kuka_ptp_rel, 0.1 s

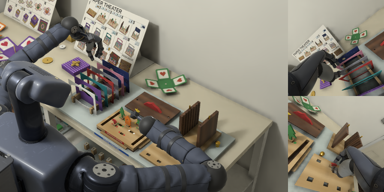R joints 75 42 -90 116 35 -85 91, 539 -152 864, 6 -2 -100, 97 -23 6, 4, tips 15 33 124, 15 61 126, 6 43 74, -10 40 66, -21 39 59. L joints 79 45 -58 69 65 -73 12, 702 341 1011, 0 0 -100, -99 12 0, 16, tips 15 -31 124, 23 -63 125, 6 -62 125, -10 -40 66, -21 -39 59. Torso joints 644. Base. Camera -488 -757 2066, 64 45 -62, 57 -82 -1

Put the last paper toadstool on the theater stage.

R: PTP_REL {A1 -0.14, A2 0.18, A3 0.16, A4 -0.08, A5 -0.01, A6 0.25, A7 0.18}
R: GRIP(2.9)
R: SET_thumb({thumb_x 0.5, thumb_y 1.9, thumb_z 0.0})
R: SET_index({index_x 0.6, index_y -2.5, index_z 0.0})
L: GRIP(15.9)
